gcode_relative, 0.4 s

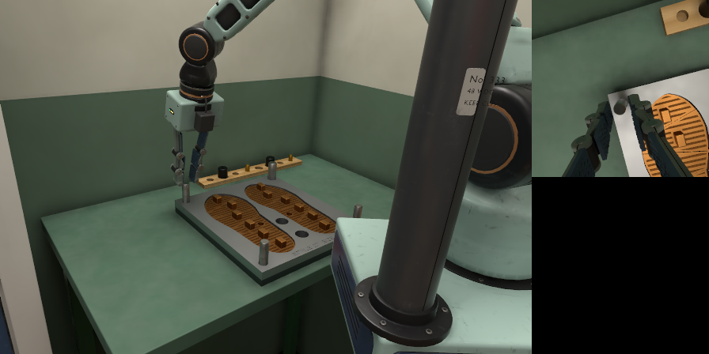R 412 423 947, 17 15 -97, 61 -79 -1, 24. Base. Camera -376 280 1284, 92 -3 -39, -1 -100 5

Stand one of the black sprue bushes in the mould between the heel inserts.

G91 G1 X62.3 Y-21.5 Z10.3 A-0.6 B0.1 C0.0 S40.1
